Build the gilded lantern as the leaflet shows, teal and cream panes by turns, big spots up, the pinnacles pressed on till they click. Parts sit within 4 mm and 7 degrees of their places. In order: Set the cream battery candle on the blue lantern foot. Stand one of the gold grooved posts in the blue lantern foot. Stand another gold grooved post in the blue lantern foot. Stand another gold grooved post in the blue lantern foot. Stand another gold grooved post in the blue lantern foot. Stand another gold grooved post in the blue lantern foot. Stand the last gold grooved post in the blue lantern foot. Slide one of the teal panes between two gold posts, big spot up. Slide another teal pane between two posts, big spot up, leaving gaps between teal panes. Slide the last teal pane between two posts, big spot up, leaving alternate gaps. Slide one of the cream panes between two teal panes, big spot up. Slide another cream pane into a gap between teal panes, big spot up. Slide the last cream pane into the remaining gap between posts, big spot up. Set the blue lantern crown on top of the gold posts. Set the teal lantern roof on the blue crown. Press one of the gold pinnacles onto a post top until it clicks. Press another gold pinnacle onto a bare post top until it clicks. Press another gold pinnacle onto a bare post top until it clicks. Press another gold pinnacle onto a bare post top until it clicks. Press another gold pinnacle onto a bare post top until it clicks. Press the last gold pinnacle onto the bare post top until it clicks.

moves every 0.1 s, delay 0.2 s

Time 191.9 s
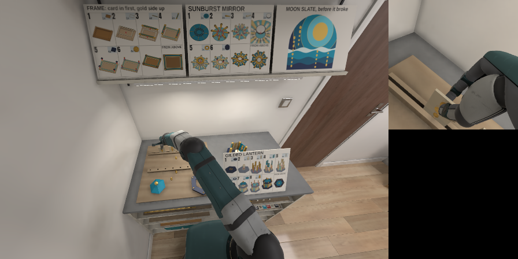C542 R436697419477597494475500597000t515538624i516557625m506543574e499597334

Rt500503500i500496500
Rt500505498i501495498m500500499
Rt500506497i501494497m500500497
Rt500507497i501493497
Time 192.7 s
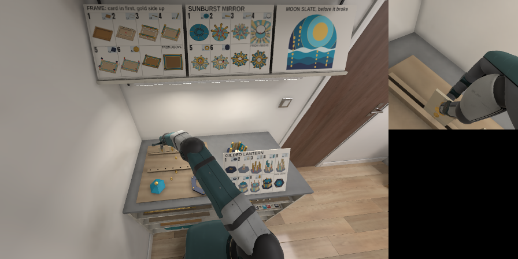C542 R436697419477597494475500597000t515540625i516555626m506544571e499597334

R500496500m500500497
R501491500
R501483499
R503474499
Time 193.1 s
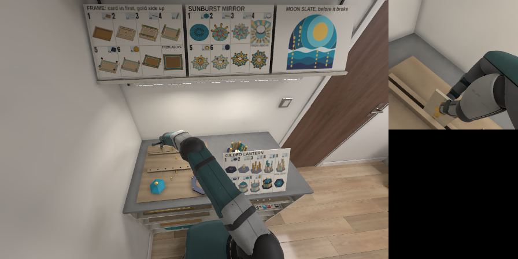C542 R436695419477597494475500597000t515541625i516556626m506544567e499596334

R509464500499502500500
R518458500498503500500
R531458499496505499500
R543462498495508499500
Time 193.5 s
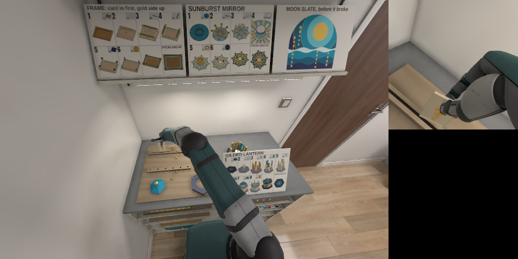C542 R440681419476597493477501597000t514541625i516555626m506544567e502585331

R554473498494511499500
R562483498493512499500
R568493499492513499500
R571498499492514499500
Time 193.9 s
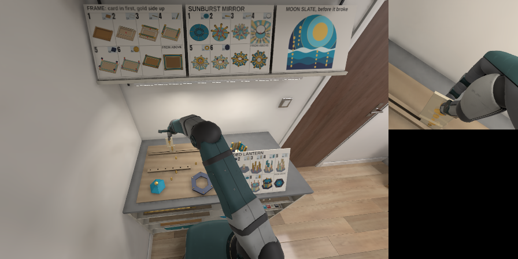C542 R461669418476596489491509599000t514541625i516555626m506544567e513570328

R572500498492515499500
R572500498492516500500t502506498
R573501498492517500500
R573501499492516500500
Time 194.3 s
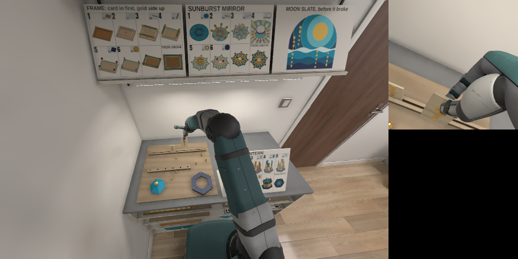C542 R490668417473595484513520597000t514541625i516555626m506544567e525563327

R574501498492516500500
R574500498492517500500
R574500498492518501500
R574500498492518501500
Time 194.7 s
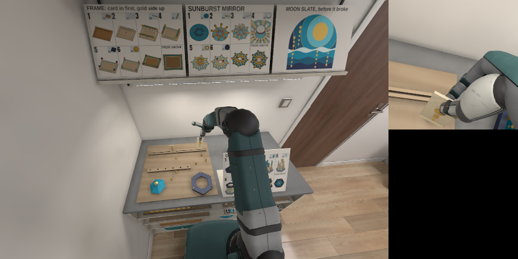C542 R523669415467592480539532587000t515541625i516555626m506544567e537560327

R573501498493518501500
R573501498493518501500
R573501497493518502500
R572501497493517502500
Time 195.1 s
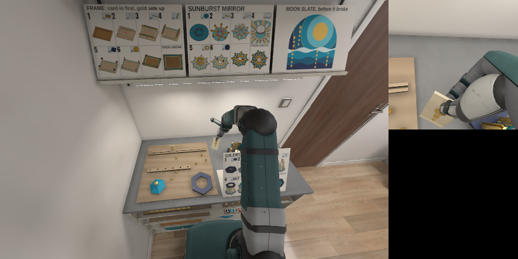C542 R549669414461590480557540572000t515541625i516555626m506544567e549561328

R566500497494516502500
R558500497495513502500
R541500498496509501500
R526500498497506501500
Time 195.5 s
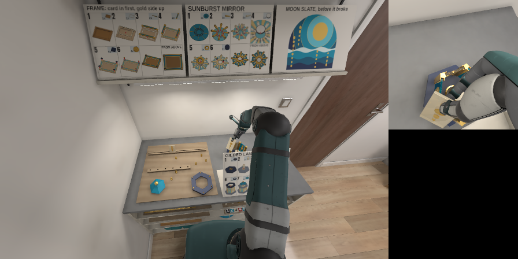C542 R578669413453587482570549552000t515541625i516555626m506544567e561566329

R512500499
hold
hold
hold
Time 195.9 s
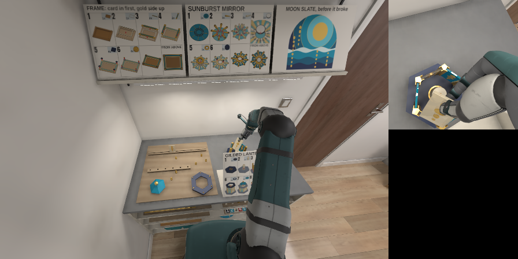C542 R583669413452586483572550548000t515541625i516555626m506544567e565568330

hold
hold
R499500500
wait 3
R501502500499502501500
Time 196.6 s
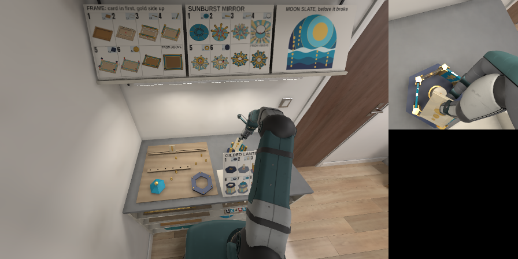C542 R583669413452586483572550548000t515541625i516555626m506544567e565568330

R501504500498504501500t503507498
R501506500498504501500
R501506500498504501500
R501505499
R501504500
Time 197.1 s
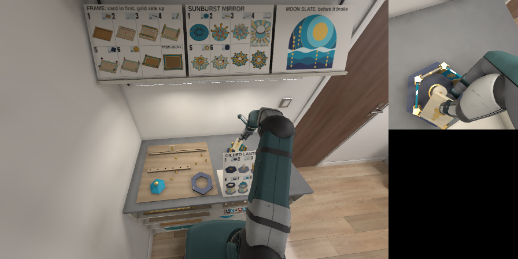C542 R583670413450585483573552544000t515541625i516555626m506544567e565570331

R500505500
R500506500
R498504501
R497502502501499500500
